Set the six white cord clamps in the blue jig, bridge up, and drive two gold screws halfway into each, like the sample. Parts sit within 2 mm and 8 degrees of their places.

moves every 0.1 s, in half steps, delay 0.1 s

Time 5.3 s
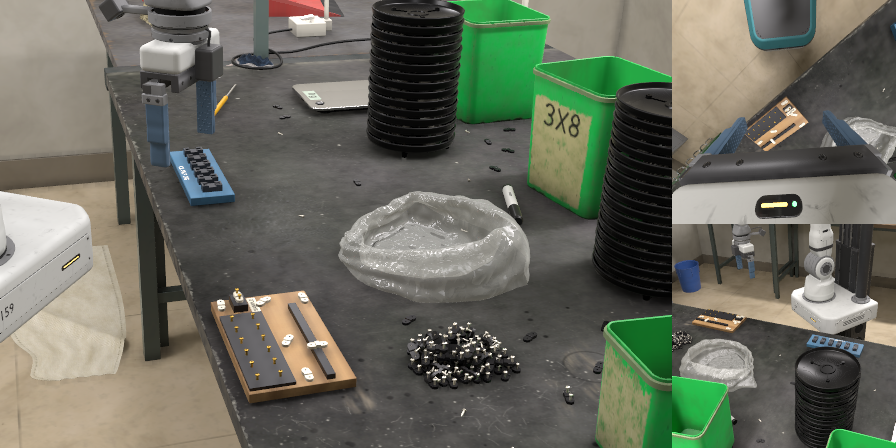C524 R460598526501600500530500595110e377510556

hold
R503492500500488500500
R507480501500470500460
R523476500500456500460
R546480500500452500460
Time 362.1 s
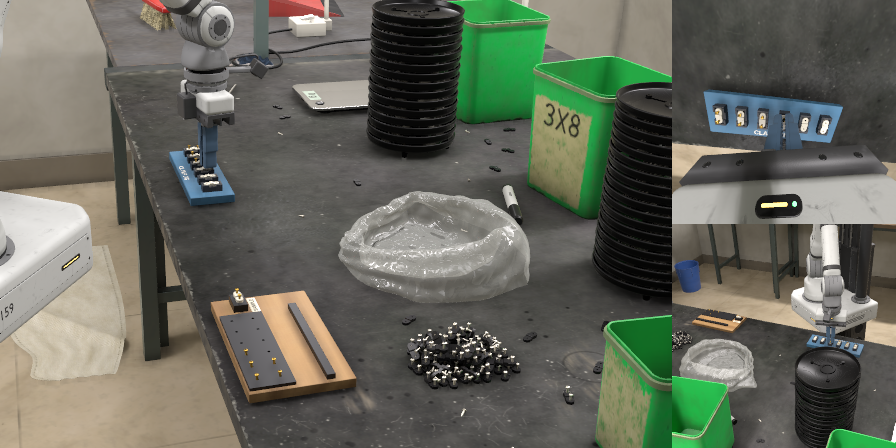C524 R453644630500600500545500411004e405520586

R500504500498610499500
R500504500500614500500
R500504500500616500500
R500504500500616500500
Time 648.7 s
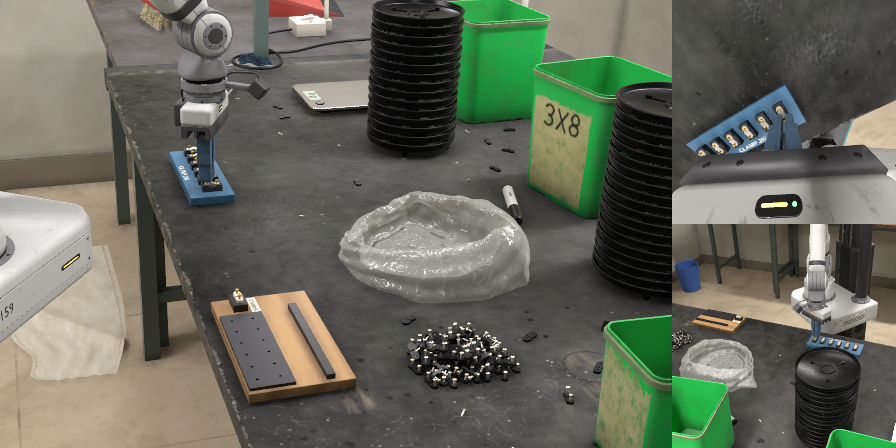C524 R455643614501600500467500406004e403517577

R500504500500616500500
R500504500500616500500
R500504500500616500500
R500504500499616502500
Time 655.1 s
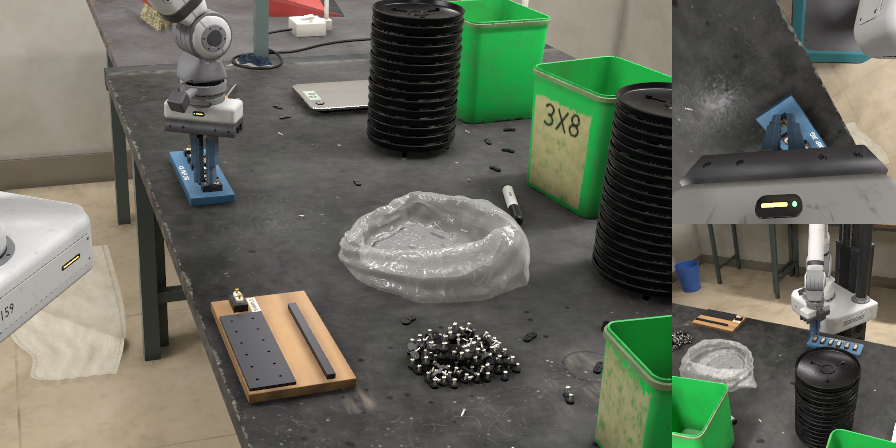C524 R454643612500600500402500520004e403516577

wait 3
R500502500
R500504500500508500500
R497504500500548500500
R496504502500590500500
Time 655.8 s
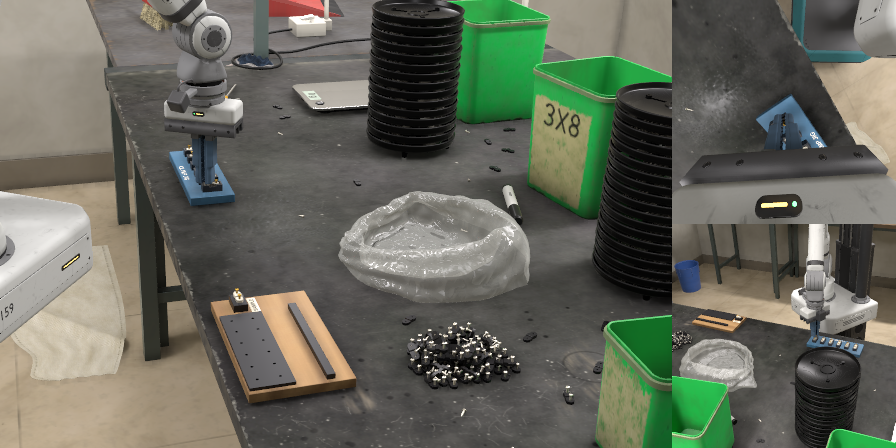C524 R454643613500600500403500526004e403516577

R495504504498610499500
R495504504499614502500
R496504505500616500500
R498504506500616500500
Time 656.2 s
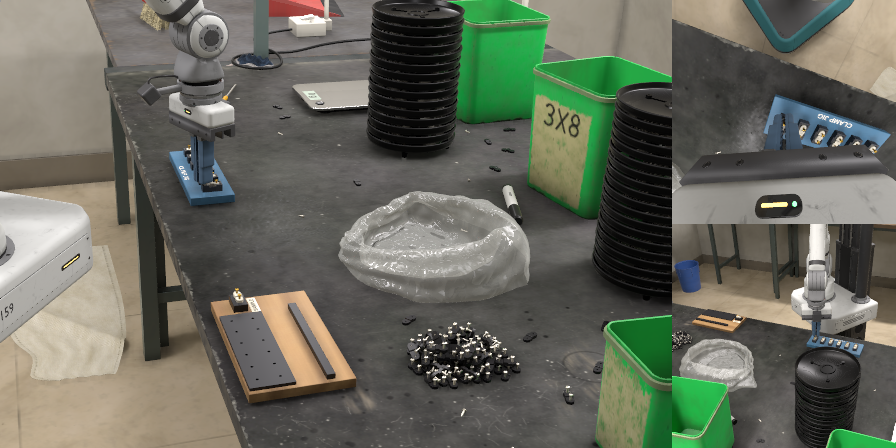C524 R453643613500600500450500587004e402516577

R499504507500616500500
R499504507500616500500
R502504507500616500500
R504504505500608500500
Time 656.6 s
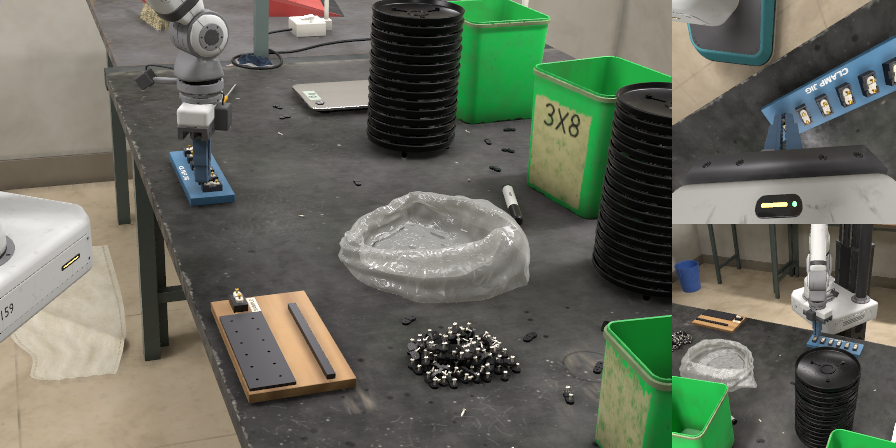C524 R453644615501600500531500595004e402517578

R502504504500570500500
R502504501500528500500
R500504500
hold
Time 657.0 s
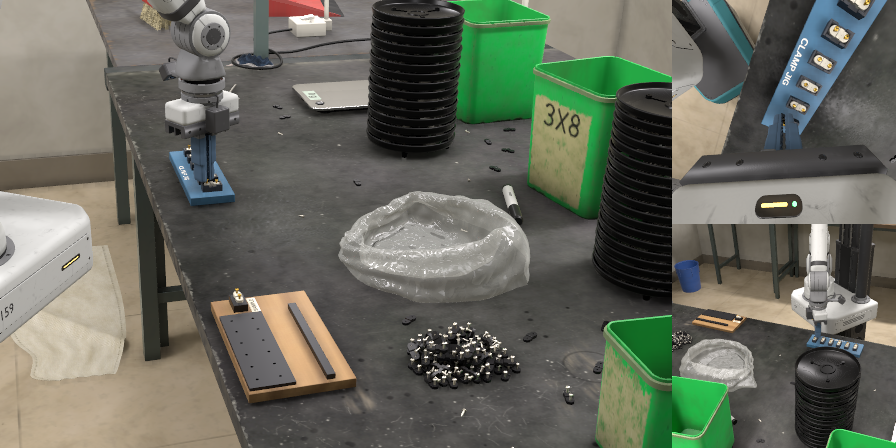C524 R454644615501600500567500574004e403517578

hold
R500502500
R500500500500500500510
R500500500500500500506
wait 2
R498500499502492501500
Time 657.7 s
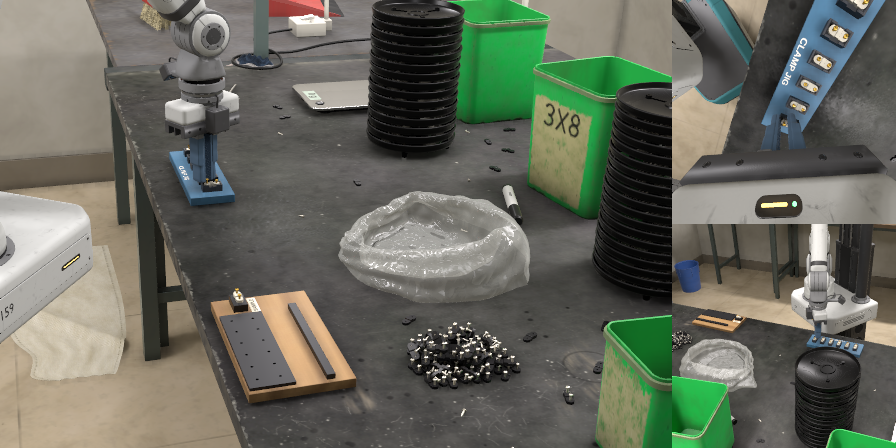C524 R454644615501600500567500574010e403517578

R497498498502456501500
R498498496500416500500
R498498493500394500500
R498498493500390500500
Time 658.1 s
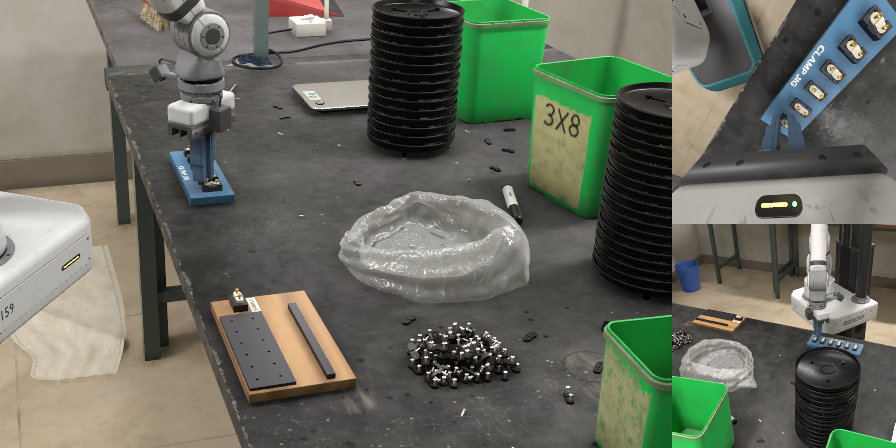C524 R453643615500600500532500595010e402516577

R501498493500390500500
R502500494500390500500
R504502495500390500500
R504500495500390500500
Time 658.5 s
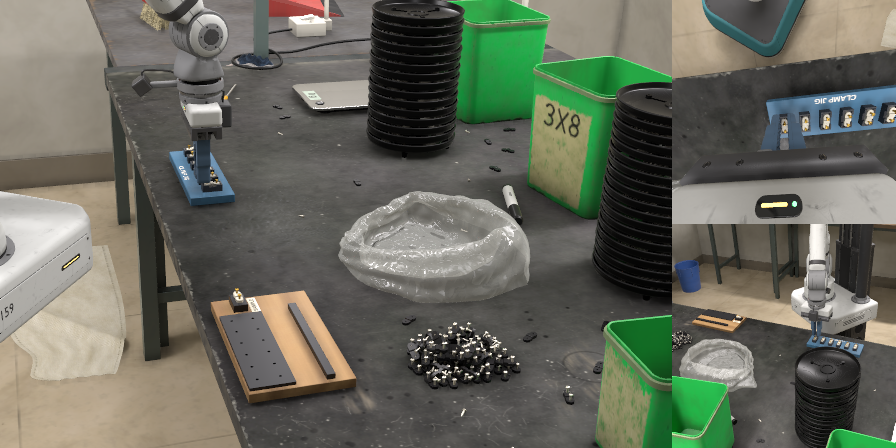C524 R453643613500600500454500589010e402516577

R505500496500388500500
R505500496500394500500
R504500498500424500500
R503500500500456500490
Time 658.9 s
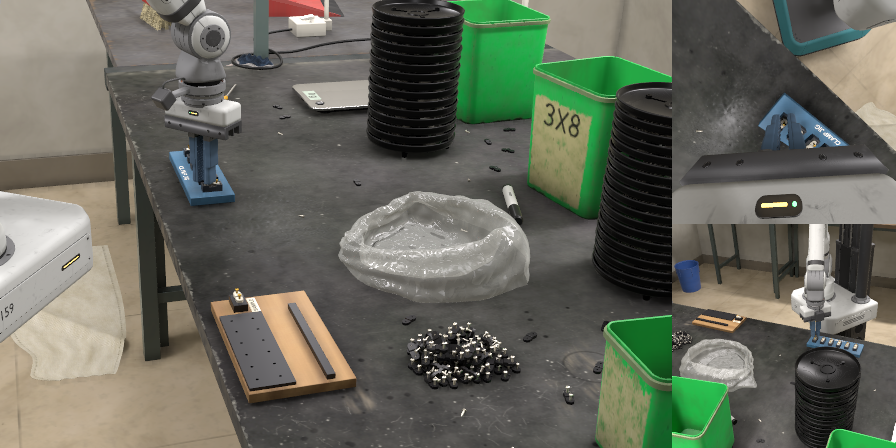C524 R454643612500600500405500531010e402516577

R501500498500480500500
hold
hold
hold
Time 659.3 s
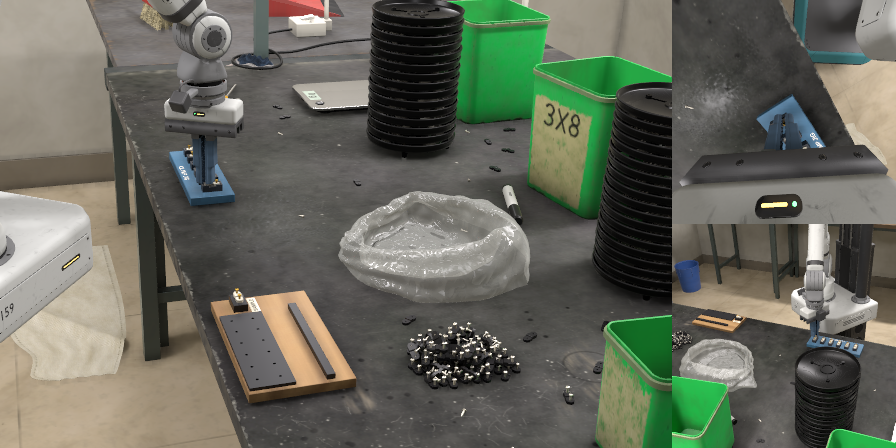C524 R454643612500600500402500518003e403516577

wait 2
R500502500
R500504500500508500500
R496504502499546502500
R495504504499588502500
R495504504498610499500
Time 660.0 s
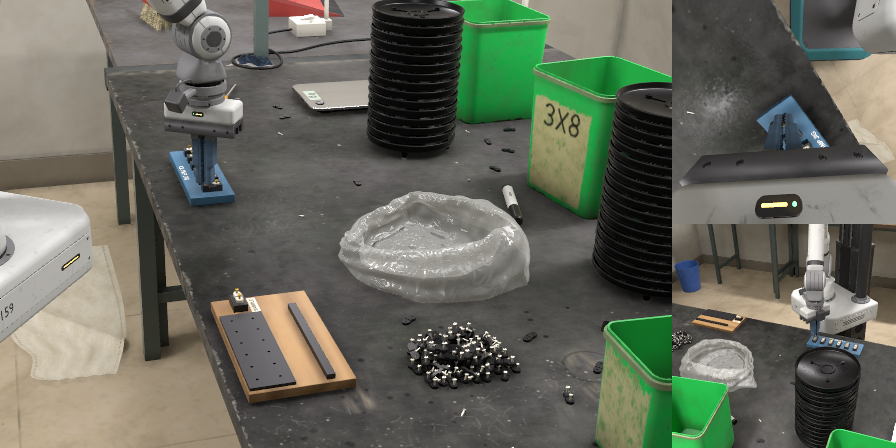C524 R454643613500600500408500539003e403516577

R495504504498616499500
R496504505500618500500
R498504506500616500500
R498504506500616500500
